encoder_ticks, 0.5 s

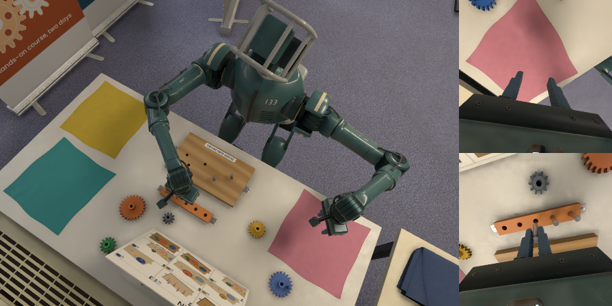R joints 98 13 -92 67 -82 93 54, 546 -45 888, 0 1 -100, 0 -100 -1, 11. L joints 115 80 -94 104 -80 109 -29, 382 427 955, 1 -1 -100, -81 -58 0, 50. Torso joints 257. Base. Camera 763 208 1955, -39 -17 -90, -51 86 6
3166,2192,1005,2806,1110,3105,2664,11,3355,2961,982,3232,1133,3283,1718,50,257,0,0,2048

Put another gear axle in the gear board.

3204,2274,1031,3001,1144,3132,2782,0,3355,2961,982,3232,1133,3283,1718,50,257,0,0,2048
